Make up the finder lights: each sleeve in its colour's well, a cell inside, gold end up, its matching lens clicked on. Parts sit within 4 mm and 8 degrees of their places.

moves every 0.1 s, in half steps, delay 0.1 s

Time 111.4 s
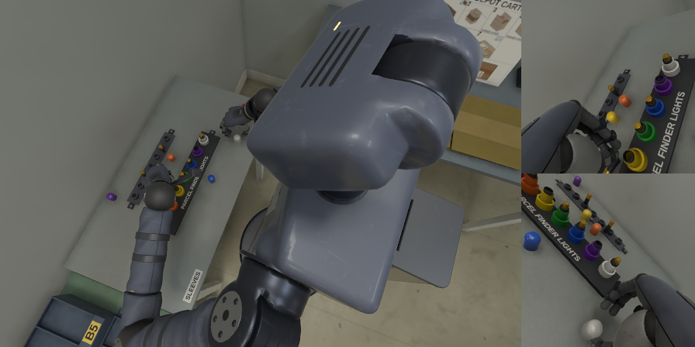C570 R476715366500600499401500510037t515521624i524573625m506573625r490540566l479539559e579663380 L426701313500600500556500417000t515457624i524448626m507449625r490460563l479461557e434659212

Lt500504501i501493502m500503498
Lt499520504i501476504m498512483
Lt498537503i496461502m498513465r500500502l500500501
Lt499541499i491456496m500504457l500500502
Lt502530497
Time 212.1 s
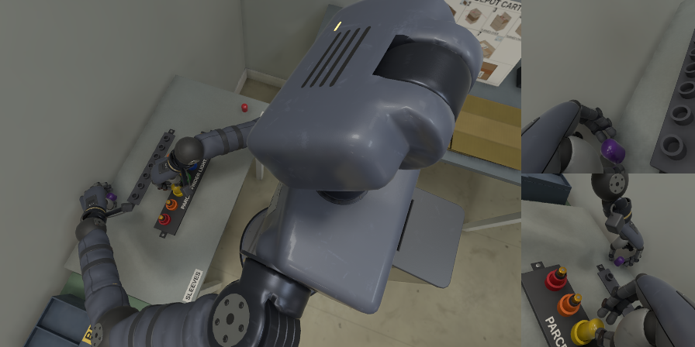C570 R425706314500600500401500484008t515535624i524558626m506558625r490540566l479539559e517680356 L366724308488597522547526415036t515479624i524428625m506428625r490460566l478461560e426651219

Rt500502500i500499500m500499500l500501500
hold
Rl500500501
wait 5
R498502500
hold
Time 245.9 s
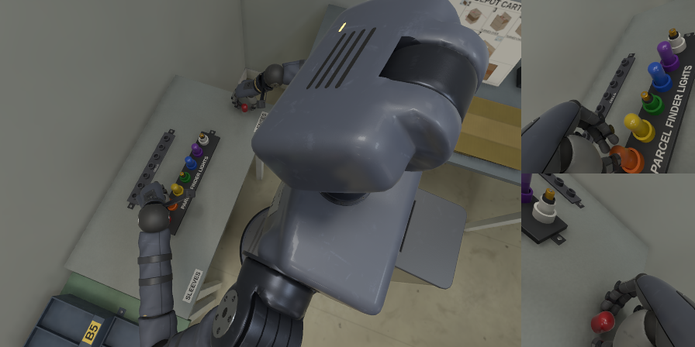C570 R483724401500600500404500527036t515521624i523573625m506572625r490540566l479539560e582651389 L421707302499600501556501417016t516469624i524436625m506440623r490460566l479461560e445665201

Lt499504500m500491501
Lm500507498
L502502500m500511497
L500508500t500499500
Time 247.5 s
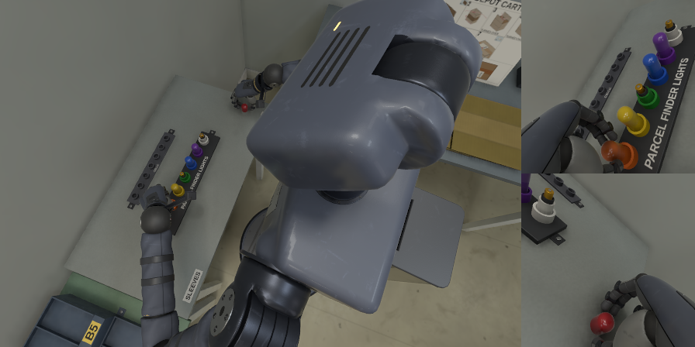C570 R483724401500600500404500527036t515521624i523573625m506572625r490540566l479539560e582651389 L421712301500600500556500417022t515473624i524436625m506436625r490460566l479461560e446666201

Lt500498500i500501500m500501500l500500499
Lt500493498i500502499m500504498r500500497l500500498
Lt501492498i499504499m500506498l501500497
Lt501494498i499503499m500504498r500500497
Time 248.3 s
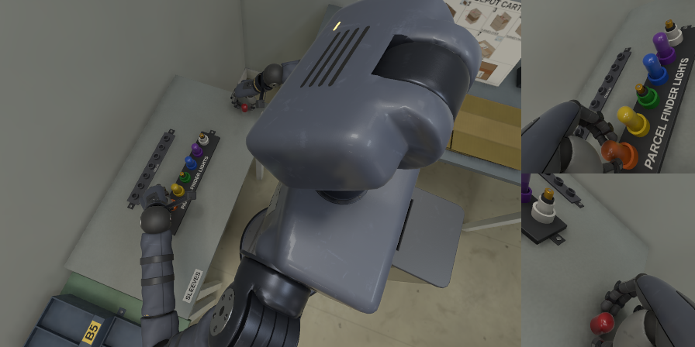C570 R483724401500600500404500527036t515521624i523573625m506572625r490540566l479539560e582651389 L421712301500600500556500417020t515472624i524437625m506436625r490460560l479460555e446666201

L500498500
L500494500t500492498r500499497l500499498
L500492500
L500490500
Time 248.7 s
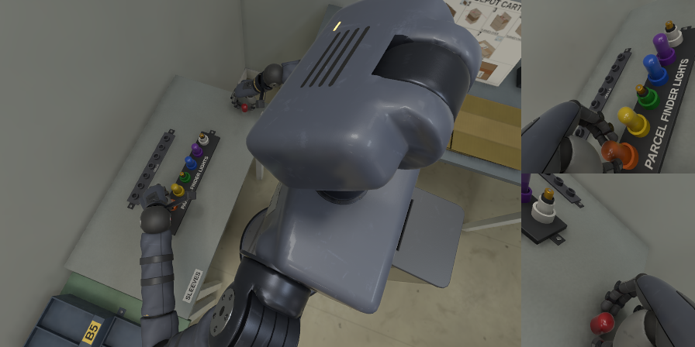C570 R483724401500600500404500527036t515521624i523573625m506572625r490540566l479539560e582651389 L421711301500600500556500417019t515471624i524437625m506436625r490459557l479460553e446666201

L500492500t501492498r499499499l500499499
Lt501491498
L500498500r500499499l500499499
Lm500505499r500499499
Li499504499
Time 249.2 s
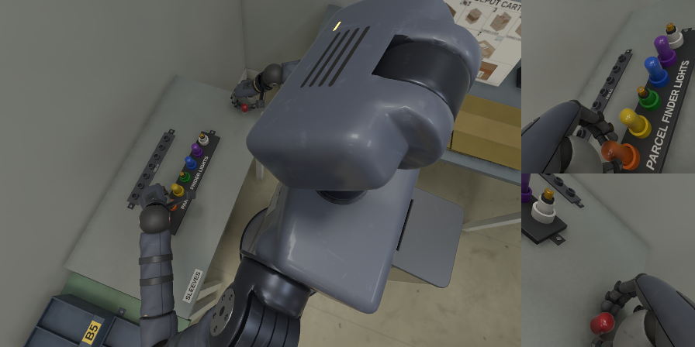C570 R483724401500600500404500527036t515521624i523573625m506572625r490540566l479539560e582651389 L421710301500600500556500417019t515471624i524437625m506436625r490458556l478458551e446665201

Lt501489497i499505499m499507498r500499499
Li499506499
Rt500507500i500494500m500493500 L502504500t501494499i500503500m500504499
R500502500t500510500i500490500m500490500 L502512500t500499500i500500499m501500500
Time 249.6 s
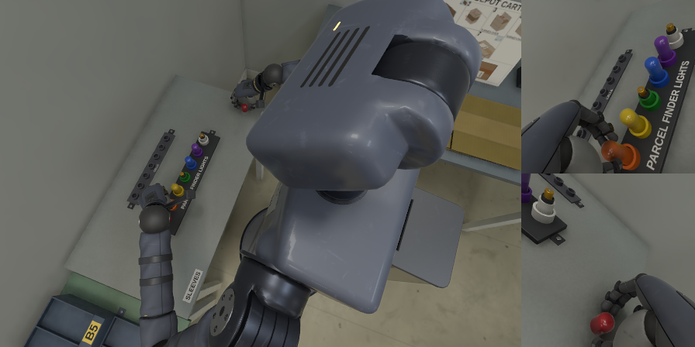C570 R483724401500600500404500527034t515523624i523572625m506571625r490540566l479539560e582651389 L421710301500600500556500417019t515471624i524437626m506437625r490457556l478458551e446665201

Rt500502500i500501500m500499500 L500514500t500501500i500498499m501498500r500501500
Rt500506499i500498500m500498499r500500499l500500499 L500508500t500502500i500497500m500497500
Rt501510497i500496499m500496498r500500497l500500497 Lt500504500i500496501m500496500
Rt501512497 Lt500506500i500493500m500492500r500501502l500501501
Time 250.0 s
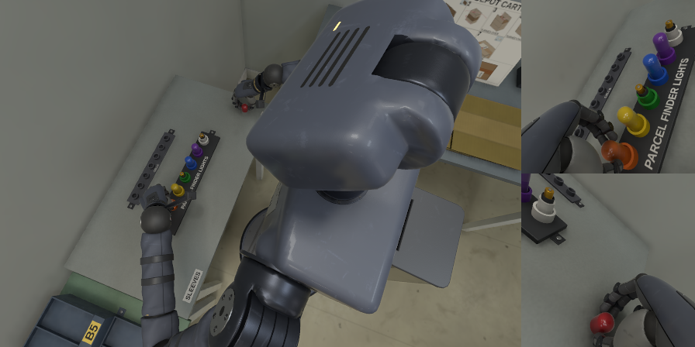C570 R483724401500600500404500527021t515530624i524567625m506566624r490540565l479539558e582651389 L421712301500600500556500417025t515474624i524434625m507433626r490458556l478458551e446666201

Rm500495499r500500497l501500497 L500498500i500494500m500494500r500501506l500502504
Rr500500497l501501498 L500492500r500501505l500501503
Ri499495499l501501498 L500482498l501501505
Rt501509498r500500497l500500498 L500472498r500500502l501501504
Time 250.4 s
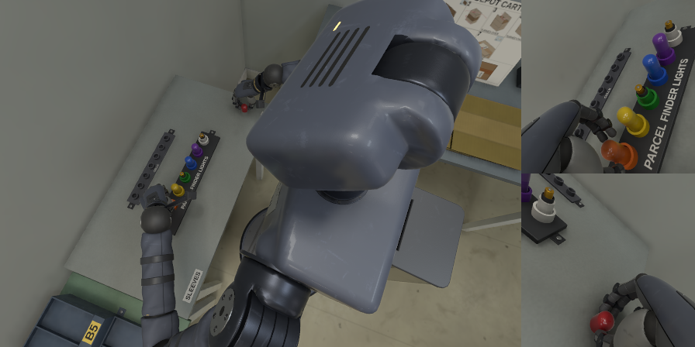C570 R483724401500600500404500527020t515531623i524567625m506565625r490540562l479540555e582651389 L421711301500600500556500417035t515478624i524428625m507427626r490459561l478460554e446666201

R500494498t501510497m500495498l500500498 L497464496r500500502l501501504
R500484498i499494499r500501497l500500498 L495462491500498500500r500500502l500500502
R492470487t501511497m500494498l500501498 L489464479500496500500r500500502l500500502
R478456463500498500500r500501498 L483468466500494500500r500500502
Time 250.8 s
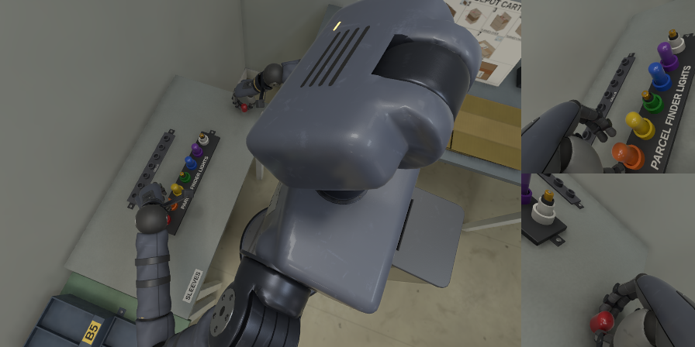C570 R482721400500600500404500527019t515531623i524566625m507565625r490541558l479540553e582650390 L420703299500600500557500418036t515479624i524428625m507427626r490459564l478461559e444663199

R463454441500496500500r500501498l500501499 L477472453500490500500r500500502
R452462424500492500500l500501499 L471476444500488500500
R447474415500490500500t501512497r499501499 L471482440500486498500e500464449
R446482411500490500500r499501499 L469484440500482498500e503464451
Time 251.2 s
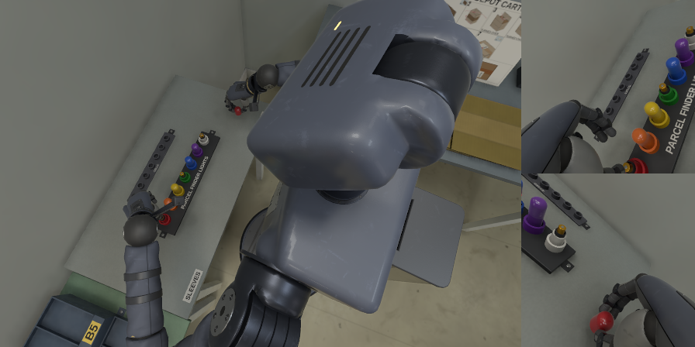C570 R473713384500600500403500522019t515531624i524566625m507564625r490542556l478542551e576657387 L415697287500600500564500423036t515479624i524428625m507427626r490459565l479461560e444656189

R446484411500488500500 L469484440500482500500e507466452
R446484411500486500500 L471484440500482500500e509466454
R446486411500486500500 L471486440500480500500e509464456
R444486411500486500500 L469486440500480500500
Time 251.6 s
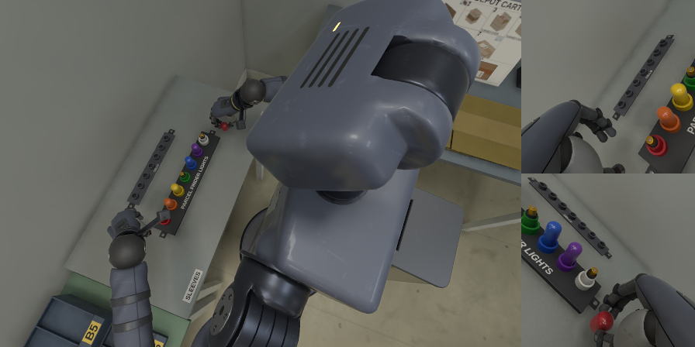C570 R463710367500600500401500514019t515531624i524566625m507564625r490542556l478542551e563669381 L409694276500600500573500432036t515479624i524428625m507427626r490459565l479461560e446649179

R444484411500486500500 L469486440500480500500
R446484411498486500500 L469486440500480500500
R446486411498486500500 L469486440498482500500
R446486413500486500500 L469486440498482500500
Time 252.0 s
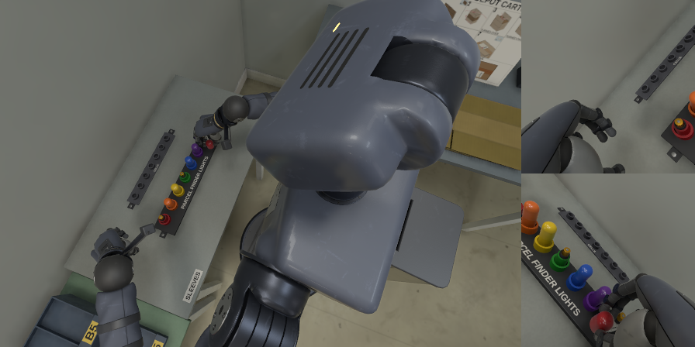C570 R450706345500600500400500502019t515531624i524566625m507564625r490542556l478542551e547677373 L402691261500600500583500444036t515479624i524428625m507427626r490459565l479461560e449640171

R446486413500486500500 L471490440500484500500
R446484411500484500500 L471494442500486500500
R444484411500486500500 L474498447500488500500
R444486413500486500500 L479506459500492500500
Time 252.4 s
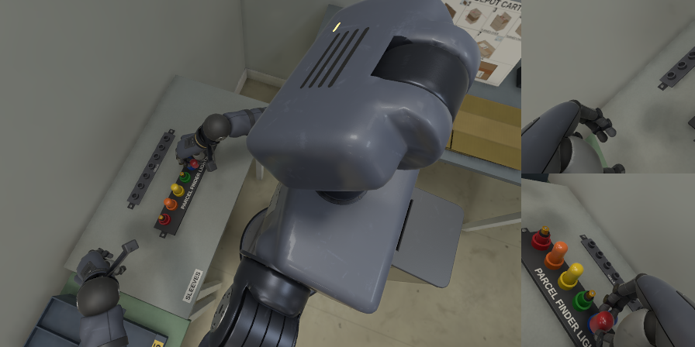C570 R439703328500600500400500492019t515531624i524566625m507564625r490542556l478542551e529681363 L396689249500600500588500453036t515479624i524428625m507427626r490459565l479461560e451630164

R446486413500486500500e422492465 L484510472500494500500
R446484411498488500500e417482476 L492512485
R446486413498490500500e422482465 L497510494
R446490413500490500500e430486450
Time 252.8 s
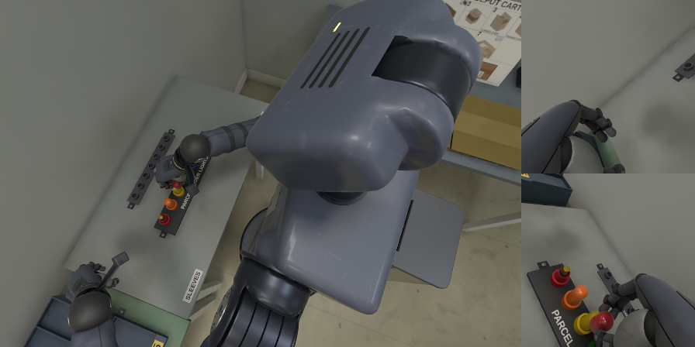C570 R426700306501600500402501482019t515532624i524566625m507564625r490542556l478542551e512678355 L393692244500600500590500456036t515479624i524428625m507427626r490459565l479461560e452627163

R448498415500490502500
R454514424498492502500
R465524445498496500500e464484475
R481528470500498500500e473482506
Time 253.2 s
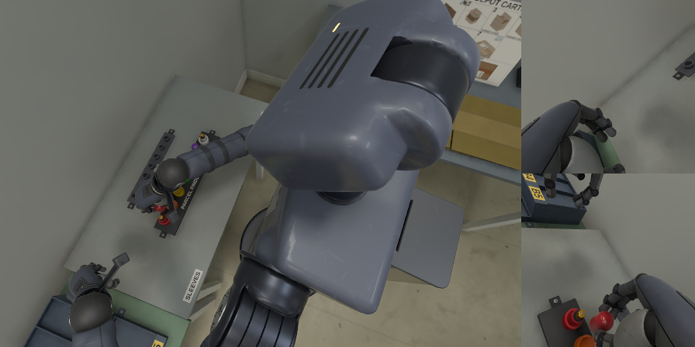C570 R418701291501600500403501477019t515532624i524566625m507564625r490542556l478542551e501675344 L393692244500600500590500456036t515479624i524428625m507427626r490459565l479461560e452627163

R493524493e487486518
hold
R502502500
hold
